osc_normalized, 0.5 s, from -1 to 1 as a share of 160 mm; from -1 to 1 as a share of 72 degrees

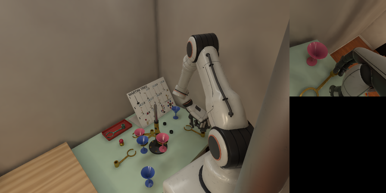R 453 -308 67, 6 3 -100, -86 -51 -6, 40, tips 21 36 176, 33 97 178, 9 97 177, -14 57 94, -30 56 84. Base. Camera -106 367 790, 78 -41 -48, -51 -86 -9

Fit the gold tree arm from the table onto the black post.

[-0.169, -0.116, -0.035, 0.003, 0.000, -0.057, 0.41, 0.000, 0.000, 0.000, 0.000, 0.000, 0.000, 0.000, 0.000, 0.000, 0.000, 0.000, 0.000, 0.000, 0.000, 0.000, 0.000, 0.000, 0.000]
